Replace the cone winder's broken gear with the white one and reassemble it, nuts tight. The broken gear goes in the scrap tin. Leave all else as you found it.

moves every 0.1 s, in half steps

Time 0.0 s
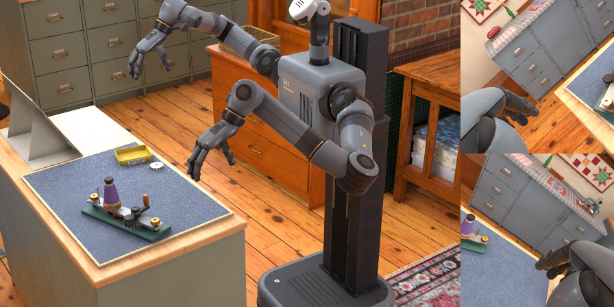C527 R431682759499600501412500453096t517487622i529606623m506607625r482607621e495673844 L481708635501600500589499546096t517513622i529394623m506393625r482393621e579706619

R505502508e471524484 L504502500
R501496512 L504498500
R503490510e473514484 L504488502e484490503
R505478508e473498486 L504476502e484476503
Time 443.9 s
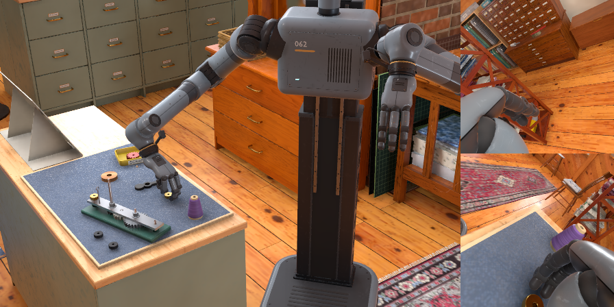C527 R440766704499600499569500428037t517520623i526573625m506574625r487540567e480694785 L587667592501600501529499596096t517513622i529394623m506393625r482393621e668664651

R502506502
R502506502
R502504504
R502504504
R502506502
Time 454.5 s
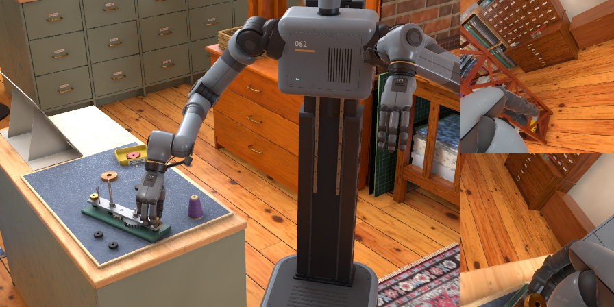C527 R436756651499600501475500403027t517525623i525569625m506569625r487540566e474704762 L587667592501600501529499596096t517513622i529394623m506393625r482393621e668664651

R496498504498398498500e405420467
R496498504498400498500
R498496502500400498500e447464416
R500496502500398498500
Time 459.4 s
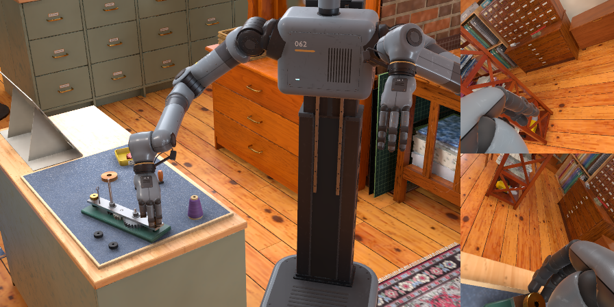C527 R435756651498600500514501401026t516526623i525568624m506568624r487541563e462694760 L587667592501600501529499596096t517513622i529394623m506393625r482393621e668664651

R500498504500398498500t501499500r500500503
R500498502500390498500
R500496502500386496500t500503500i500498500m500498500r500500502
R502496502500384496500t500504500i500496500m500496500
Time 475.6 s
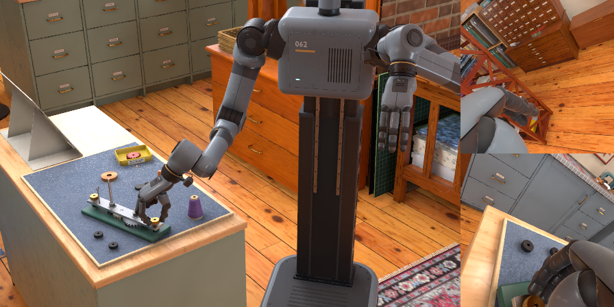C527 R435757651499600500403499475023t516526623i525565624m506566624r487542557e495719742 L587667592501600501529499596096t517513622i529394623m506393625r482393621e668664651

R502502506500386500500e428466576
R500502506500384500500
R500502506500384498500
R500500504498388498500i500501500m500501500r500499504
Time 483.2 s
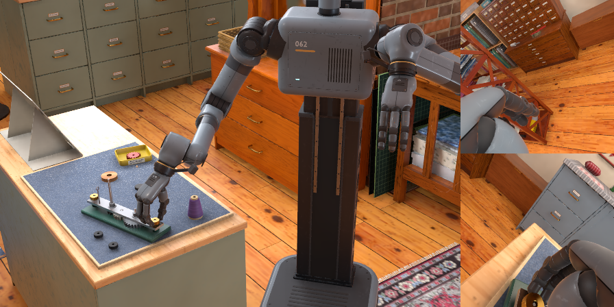C527 R435757651501600499418500443019t517529623i525566624m506564624r486542556e484712757 L588667592501600501529499596096t517513622i529394623m506393625r482393621e668664651

R500502498500616502500e561542379
R500500500502612502500
R500500500502574502500
R500500500502530502500t501510498i500497499m500497499
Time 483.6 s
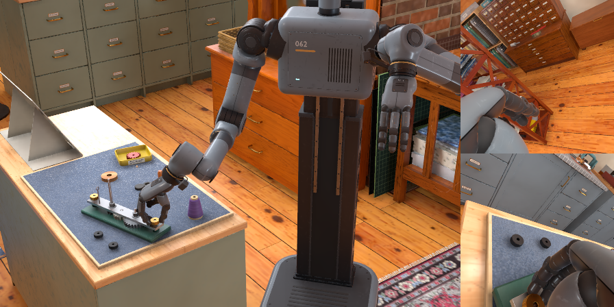C527 R435757651500600499400500505019t516529623i525565624m506564624r486542556e495719738 L587667592501600501529499596096t517513622i529394623m506393625r482393621e668664651

Rt501504500i500499500m500499500
R500500502500494502500t501500500i500501500m500501500
R500502502500454502500t501499500i500502500
R500502502500410500500t500498500i500502500m500502500e451482564
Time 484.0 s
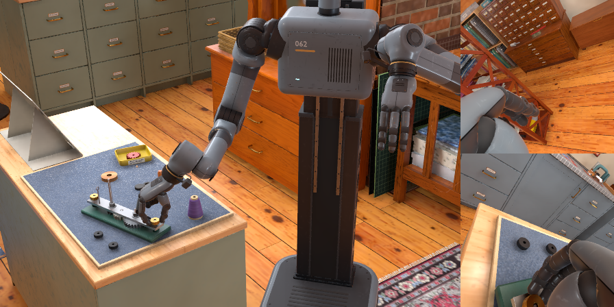C527 R435757651499600500400499492022t516527623i525566624m506565624r486542556e494718741 L587667592501600501529499596096t517513622i529394623m506393625r482393621e668664651

R500502504500388498500
R500502506500384498500t500500499
R500500506498384500500e406436552
R502500504498386500500
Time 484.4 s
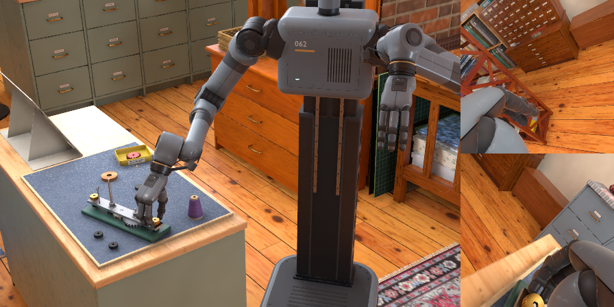C527 R435757651499600500441500419024t517526623i525567624m506566624r486542556e479708760 L587667592501600501529499596096t517513622i529394623m506393625r482393621e668664651

R502500504500394498500
R498498506500404498500m500502500r500499503
R496500506500408498500t500500501e426432450
R496500504500408498500i500501500r500499504
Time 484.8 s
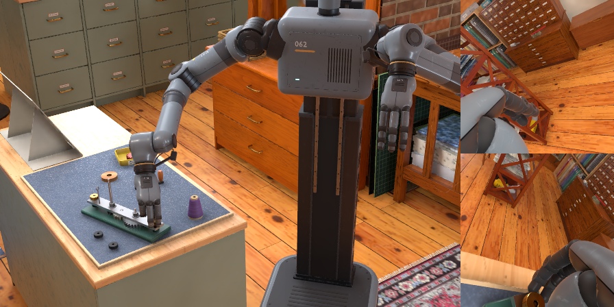C527 R435757651498600500521501402025t517526623i525567624m506568624r487541559e459689761 L587667592501600501529499596096t517513622i529394623m506393625r482393621e668664651

R500498504500406496500r500499503
R500498504500398496500
R502498502500390498500t500501500m500499500r500499507
R504498502500384498500i500501500m500499500
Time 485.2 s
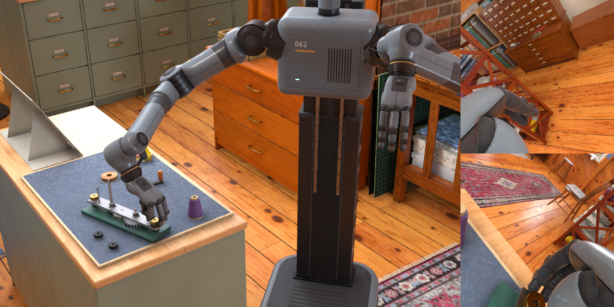C527 R435757651498600499583501445025t517526624i525569624m506568624r487540564e453686744 L587667592501600501529499596096t517513622i529394623m506393625r482393621e668664651

R502498504500384498500t500506499i500498500m500498500r500500503
R504498504502422498500t500507499r500501498
R504498504502470498500i500497500m500497499r500500497
Rt501507498i500496499m500496498r500500497
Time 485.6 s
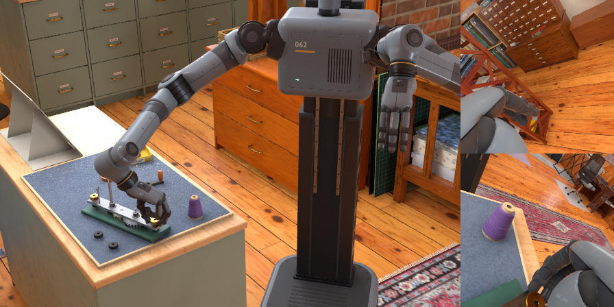C527 R435757651500600499599500487021t517529623i525568624m506566624r487541564e454685727 L587667592501600501529499596096t517513622i529394623m506393625r482393621e668664651

R504498506t501508498i500495499m500495499r500500497
R504500504500534500500t501509498m500495499
R504500504500576502500t501510497i500495499r500500497
R504498504500596502500t501512497m500495498r500500497
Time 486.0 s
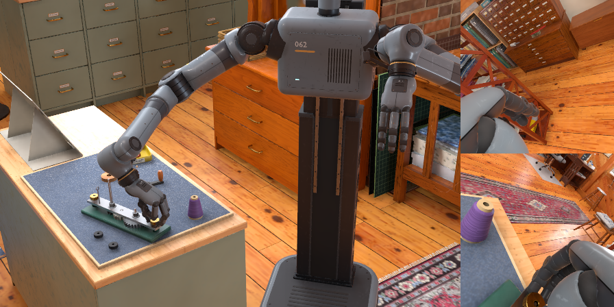C527 R435756651499600500588501453019t517530623i525566624m506565624r487541560e453686735 L587667592501600501529499596096t517513622i529394623m506393625r482393621e668664651

R502500504498600500500i500495499
R502500504498600500500r500501498
R502500502498600500500
R502500502498596502500
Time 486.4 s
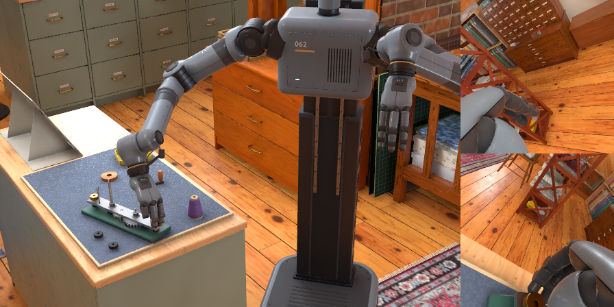C527 R435757651500600501532501405019t517530623i525566624m506565624r487541558e455686755 L587667592501600501529499596096t517513622i529394623m506393625r482393621e668664651

R502500502498590502500r500501499
R502500500496588500500e547560514
R502500500496592500500
R502500500498596502500
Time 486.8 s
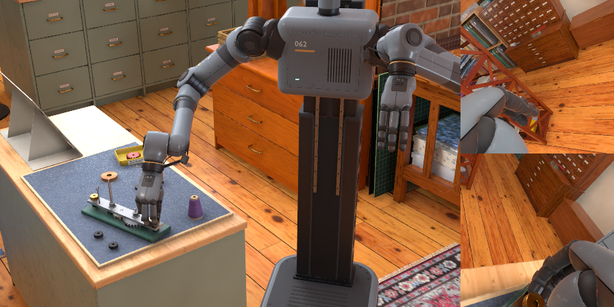C527 R435757651500600499466499406019t517530623i525566624m506565624r487542557e466696764 L587667592501600501529499596096t517513622i529394623m506393625r482393621e668664651

R502500498500600502500
R500500498500602502500
R500500498500602502500
R502500498500586502500
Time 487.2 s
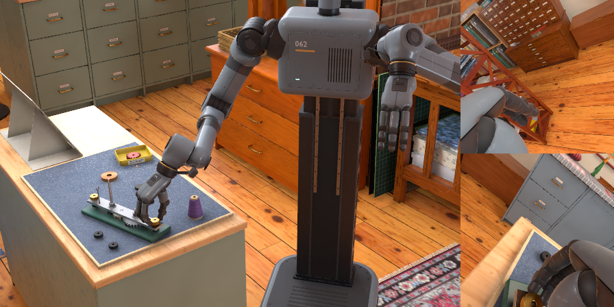C527 R435757652500600499411499455019t514529623i525566624m506563623r487542557e484713755 L587667592501600501529499596096t517513622i529394623m506393625r482393621e668664651

R504500498502546502500t505514496m500498500r500501499
R502500498502514500500t503508498i500497499m500499500
R502502498t501501500i500499500m500501500r500499500
R502502498500484500500t501499500i500501500r500499501
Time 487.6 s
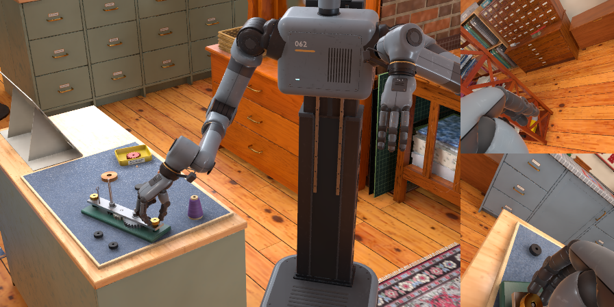C527 R435757652499600499406499466020t514528623i525566624m506563623r486542557e488716750 L587667592501600501529499596096t517513622i529394623m506393625r482393621e668664651

R502502500502444500500t501499500i500502500m500502500e455474520
R502502502502410500500t501499500i500503500m500502500
R502502504500400498500t500499500m500502500
R500502506500400498500i500501500m500502500
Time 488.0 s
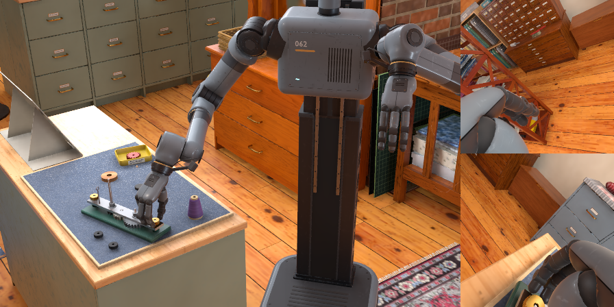C527 R436757651499600500446499416025t515526624i525569624m506566624r487542557e477707761 L587667592501600501529499596096t517513622i529394623m506393625r482393621e668664651

R498502506500400498500i500499500
R498502504500404498500t501498500i500499500r500500502
R498500504500408498500t501499500r500499504
R496498506500410500500t502499500i500501500m500501500r500499505e443446434
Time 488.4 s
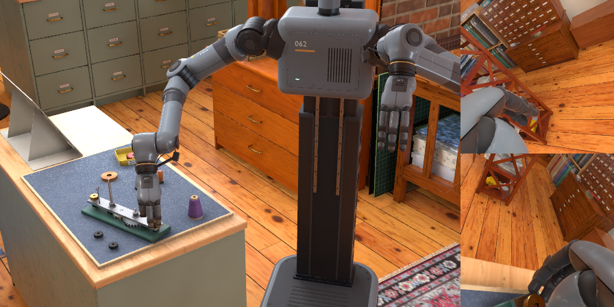C527 R435757651499600500514500401026t515525624i525568624m506567624r487541560e458687761 L587667592501600501529499596096t517513622i529394623m506393625r482393621e668664651

R496498506500410500500r500499504
R500498504500406498500
R502498502500400496500
R502498502502398496500
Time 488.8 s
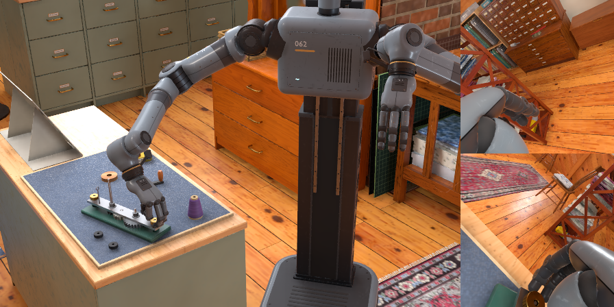C527 R435757651498600499576501434027t517525624i526569624m506568624r487541563e453684747 L587667592501600501529499596096t517513622i529394623m506393625r482393621e668664651

R504498502502396498500
R504498504500400498500i500499500
R504496504500432498500
R504496504502472498500
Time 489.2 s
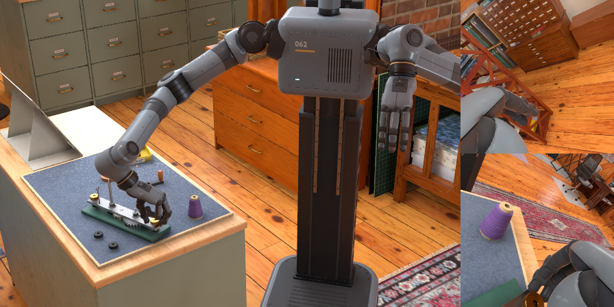C527 R435757651499600498599500485027t517525624i525569624m506568624r487541563e453684728 L587667592501600501529499596096t517513622i529394623m506393625r482393621e668664651

Rm500500501r500500502
hold
Rr500500503
hold
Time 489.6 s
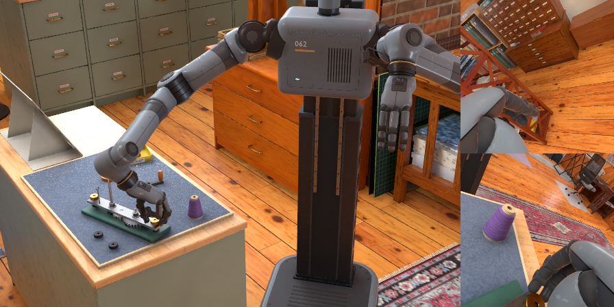C527 R435756651500600499599500488027t517525624i525568624m506568625r487541566e453684727 L587667592501600501529499596096t517513622i529394623m506393625r482393621e668664651

Rt500501500
R504500504500502500500
Rt500505500i500497500m500495500
R502500506498502500500t500505500i500496500
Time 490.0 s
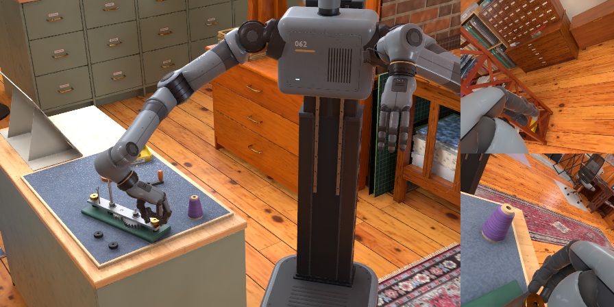C527 R435756651500600499599500487023t517527624i525567624m506566625r487541566e453684727 L587667592501600501529499596096t517513622i529394623m506393625r482393621e668664651

Rt500505500m500495500
Rt501504499i500499500m500497499
Rt503522493i499490497m500489495r500500498
Rt505537483i499482493m500482490r500500497
Rt506543477i498478491m500478488
Rr500500497
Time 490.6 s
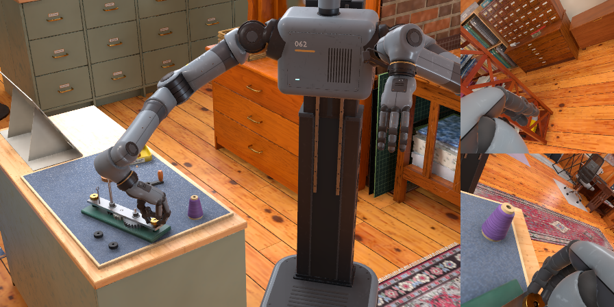C527 R435757651500600499599500487017t516531623i525565624m506564624r487541564e453684727 L587667592501600501529499596096t517513622i529394623m506393625r482393621e668664651

Rt507542478i498478492m500478490r500500497
hold
Rt508541478r500500497
R504500504500506502500
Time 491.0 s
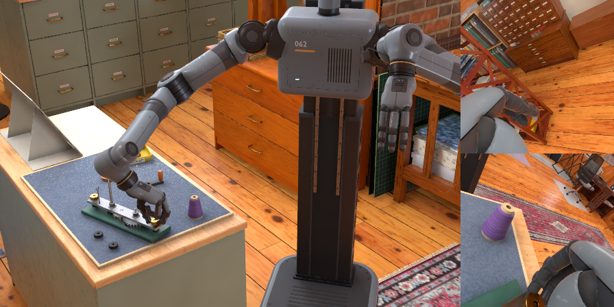C527 R435756651500600499599500487017t515531623i525565624m506564624r487541561e453684727 L587667592501600501529499596096t517513622i529394623m506393625r482393621e668664651

R504500504500520502500
R504500504500532500500i498477491m500479489r500501498
R504500506500538500500
R504500506498538500500
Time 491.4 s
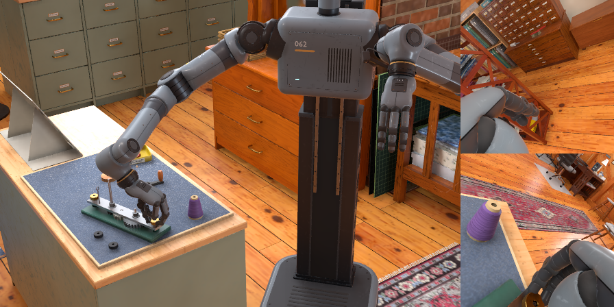C527 R435756651499600500594500467016t513531623i525565624m506563624r487542558e453685733 L587667592501600501529499596096t517513622i529394623m506393625r482393621e668664651

R504500504498538500500t511542478r500501498
R504500504500534500500
R502500504500526500500
R502500504498518500500
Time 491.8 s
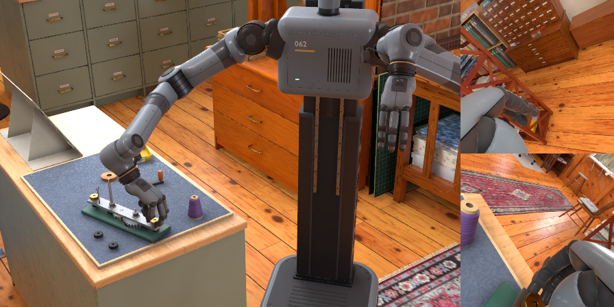C527 R435756651500600499584500445016t513531623i525565624m506563624r486543556e453685740 L587667592501600501529499596096t517513622i529394623m506393625r482393621e668664651

R504498504500498500500 L504502504
hold
hold
Rt512542477
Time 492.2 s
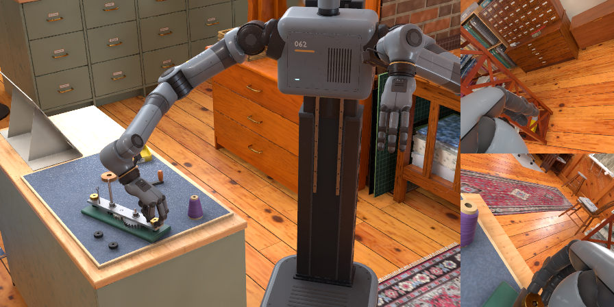C527 R435756651500600500584500446016t514531623i525565624m506562624r486543556e453685740 L587667592501600501529499596096t517513622i529394623m506393625r482393621e668664651

hold
hold
R504498504498510500500
R506498506498522500500
R506498506498530500500
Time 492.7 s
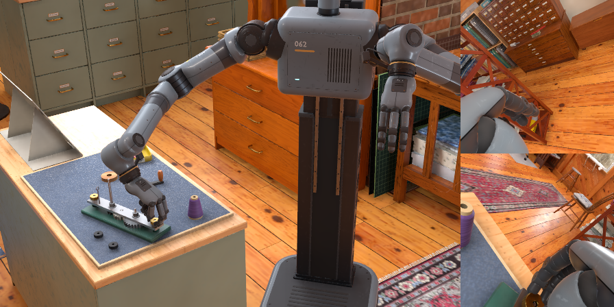C527 R435756651500600499582500442016t517531623i525565624m506562624r486543556e453685742 L587667592501600501529499596096t517513622i529394623m506393625r482393621e668664651

R504498504500532500500
R504498504500532500500
R504498504498532500500
R504498504498528500500
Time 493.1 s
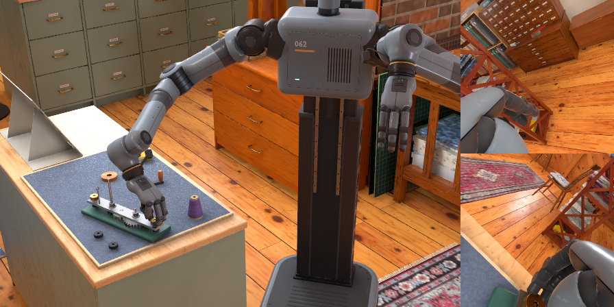C527 R435756651500600499565499424016t515531623i525564624m506563624r486543556e454685749 L587667592501600501529499596096t517513622i529394623m506393625r482393621e668664651

R504498504500524500500
R504498502500516500500
hold
hold
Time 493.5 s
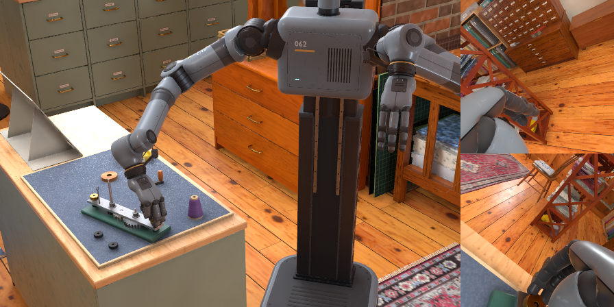C527 R435756651500600499556499417016t514531623i525563624m506564624r486543556e454685752 L587667592501600501529499596096t517513622i529394623m506393625r482393621e668664651

R502498502500514500500
R502498502500528500500t513543476
R502498502498534502500
R502498502498532502500e500500500
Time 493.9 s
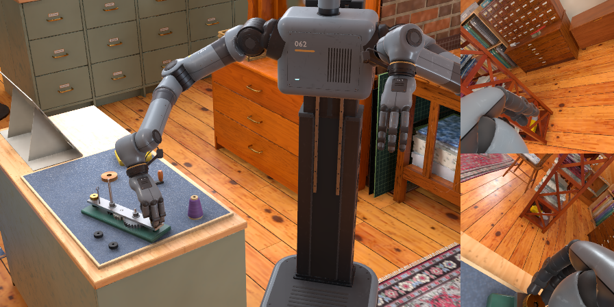C527 R435756651500600499542499409016t514531623i525564624m506564624r486543556e454684755 L587667592501600501529499596096t517513622i529394623m506393625r482393621e668664651

R502498502500520500500
R502498502500508500500
hold
hold
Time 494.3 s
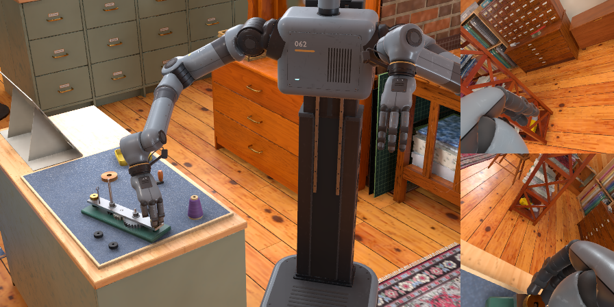C527 R435756651500600499535499406016t514531623i525563624m506564624r486543556e454683757 L587667592501600501529499596096t517513622i529394623m506393625r482393621e668664651

Rt511534486i499484494m500483493
Rt504512497i499494498m500494498
Rt500499500i500501500m500501500
hold
R500500504t500499499i500502500m500502499
Rt501499499i500502500m500502500
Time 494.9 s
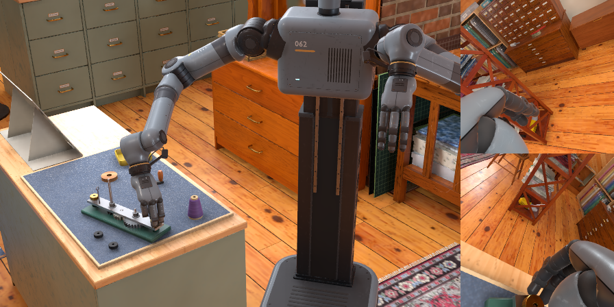C527 R435756651500600499535499406022t513527623i525565624m506566624r486543556e454683757 L587667592501600501529499596096t517513622i529394623m506393625r482393621e668664651

Rt501495499i501506500m500506500r500499502
Rt503491500i501511500m500508500r500499505
Rt503493501i501508500m500505500r500497506
Rt502497501i500503500r500498506
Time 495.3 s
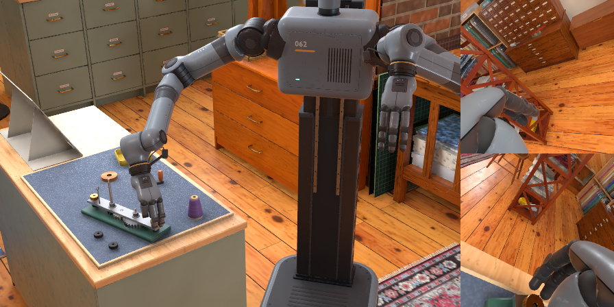C527 R435756651499600499534499406037t516520623i526574624m506573624r487541560e454683757 L587667592501600501529499596096t517513622i529394623m506393625r482393621e668664651

Ri500498500r500499505
Rr500500504
Rt500501500
hold
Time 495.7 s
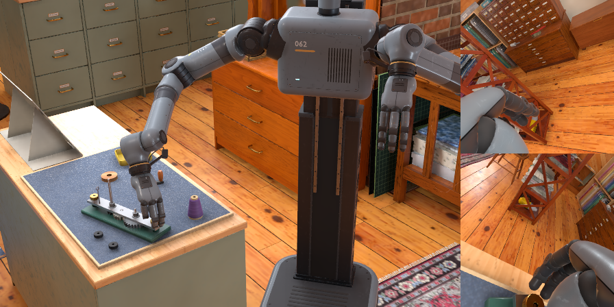C527 R435756651499600499534499406036t516520624i526573624m506573624r487540566e454683757 L587667592501600501529499596096t517513622i529394623m506393625r482393621e668664651

Rr500500501
hold
hold
hold
R500498504
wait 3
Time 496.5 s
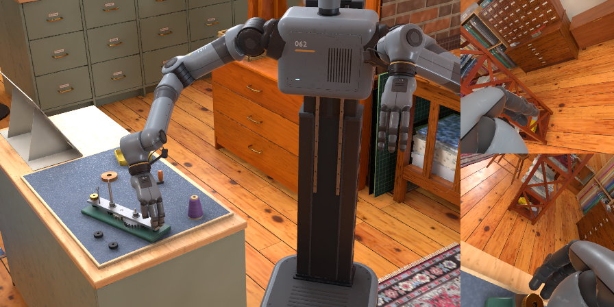C527 R435756651499600499534499406036t516520624i526573624m506573624r487540567e454683757 L587667592501600501529499596096t517513622i529394623m506393625r482393621e668664651

R500486504
R500466506
R502448506
R502434504
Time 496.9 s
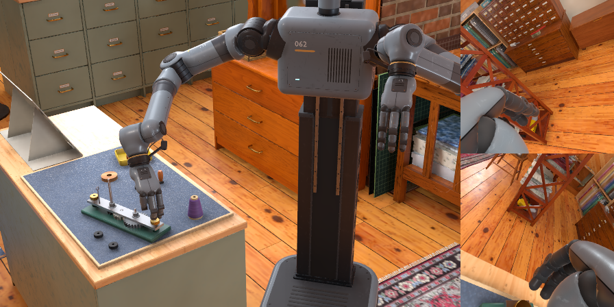C527 R435747651499600499535499406036t516520624i526573624m506573624r487540567e453680759 L587667592501600501529499596096t517513622i529394623m506393625r482393621e668664651

R500422504
R500416506
R502414504
R502416504
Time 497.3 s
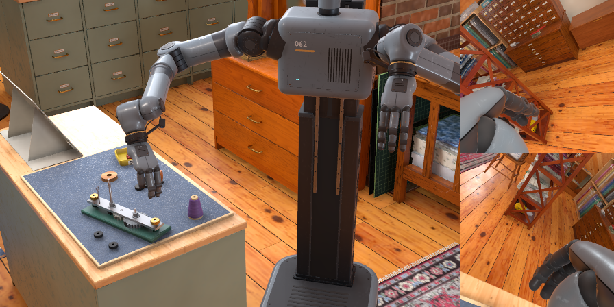C527 R436728651499600499535499406036t516520624i526573624m506573624r487540567e451671762 L587667592501600501529499596096t517513622i529394623m506393625r482393621e668664651

R502424506
R502434506
R502452506
R502468506
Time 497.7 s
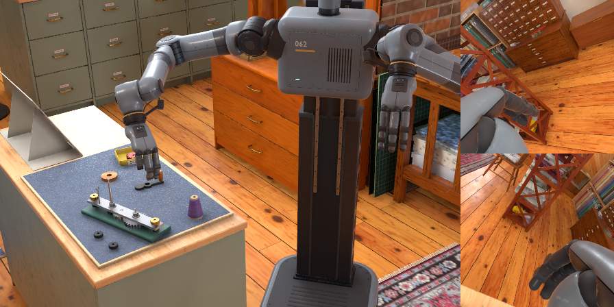C527 R436716651499600499535499406036t516520624i526573624m506573624r487540567e450666763 L587667592501600501529499596096t517513622i529394623m506393625r482393621e668664651

R502484504
R502496504
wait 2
Rt500499500i500502501
Rt500493501i501510502m500492496
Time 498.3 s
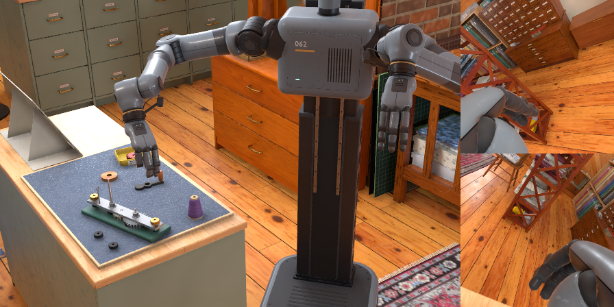C527 R436714651499600499535499406037t516520624i526574625m506572624r487540567e449666763 L587667592501600501529499596096t517513622i529394623m506393625r482393621e668664651

Rt500481501i502521502m500476478
Rt500472499i502525500m500474463
Rt500474497i502523497m500481459
Rm500493474
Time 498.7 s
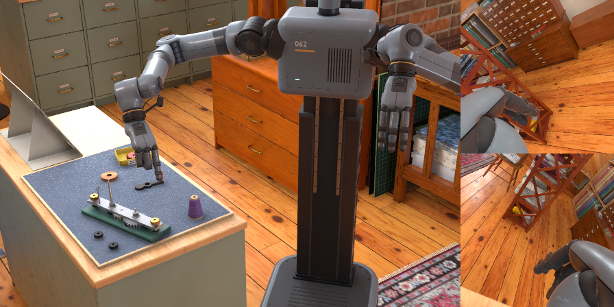C527 R436714651499600499535499406064t516492623i529602625m506545584r487540567e449666763 L587667592501600501529499596096t517513622i529394623m506393625r482393621e668664651

Rt501492498m500499487
Rm500500495
Rm500500497
hold
hold
